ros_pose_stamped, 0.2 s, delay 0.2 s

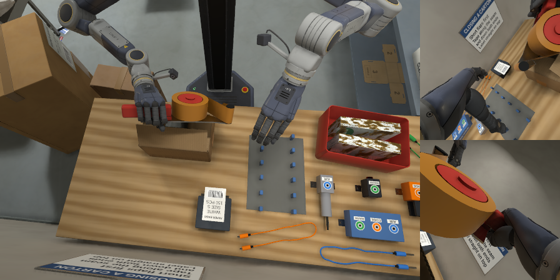R 588 -128 318, 87 11 -48, 37 49 79, 0, tips 22 60 109, 21 41 78, 5 33 76, -8 28 73, -18 28 75. L 541 174 330, 0 0 -100, -89 46 0, 96, tips 15 23 117, 21 -117 118, 4 -117 119, -13 -117 115, -27 -111 97. Base. Camera 813 63 926, -32 -7 -94, -6 100 -5
right_pose: {position: {x: 0.5881, y: -0.1283, z: 0.3177}, orientation: {x: 0.410, y: 0.756, z: 0.296, w: 0.415}}
right_gripper: {position: 0.0000}
right_thumb: {thumb_x: 0.0223, thumb_y: 0.0602, thumb_z: 0.1089}
right_index: {index_x: 0.0208, index_y: 0.0413, index_z: 0.0785}
right_middle: {middle_x: 0.0055, middle_y: 0.0328, middle_z: 0.0756}
right_ring: {ring_x: -0.0081, ring_y: 0.0278, ring_z: 0.0728}
right_little: {little_x: -0.0177, little_y: 0.0279, little_z: 0.0751}
left_pose: {position: {x: 0.5406, y: 0.1738, z: 0.3302}, orientation: {x: 0.520, y: -0.854, z: 0.001, w: 0.002}}
left_gripper: {position: 0.0960}
left_thumb: {thumb_x: 0.0155, thumb_y: 0.0227, thumb_z: 0.1173}
left_index: {index_x: 0.0212, index_y: -0.1165, index_z: 0.1178}
left_middle: {middle_x: 0.0041, middle_y: -0.1171, middle_z: 0.1190}
left_ring: {ring_x: -0.0126, ring_y: -0.1172, ring_z: 0.1151}
left_little: {little_x: -0.0273, little_y: -0.1114, little_z: 0.0971}
base: {forward: 0.0000, left: 0.0000, turn_left: 0.000}

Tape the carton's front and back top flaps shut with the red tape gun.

right_pose: {position: {x: 0.5898, y: -0.2122, z: 0.3485}, orientation: {x: 0.310, y: 0.765, z: 0.318, w: 0.467}}
right_thumb: {thumb_x: 0.0279, thumb_y: 0.0770, thumb_z: 0.0962}
right_index: {index_x: 0.0197, index_y: 0.0376, index_z: 0.0725}
right_middle: {middle_x: 0.0052, middle_y: 0.0328, middle_z: 0.0712}
right_ring: {ring_x: -0.0085, ring_y: 0.0281, ring_z: 0.0684}
right_little: {little_x: -0.0158, little_y: 0.0268, little_z: 0.0718}
left_pose: {position: {x: 0.5310, y: 0.1150, z: 0.3095}, orientation: {x: 0.519, y: -0.855, z: 0.001, w: 0.002}}
left_thumb: {thumb_x: 0.0162, thumb_y: 0.0235, thumb_z: 0.1169}
left_index: {index_x: 0.0212, index_y: -0.1161, index_z: 0.1177}
left_middle: {middle_x: 0.0038, middle_y: -0.1173, middle_z: 0.1191}
left_ring: {ring_x: -0.0125, ring_y: -0.1164, ring_z: 0.1156}
left_little: {little_x: -0.0282, little_y: -0.1141, little_z: 0.0945}
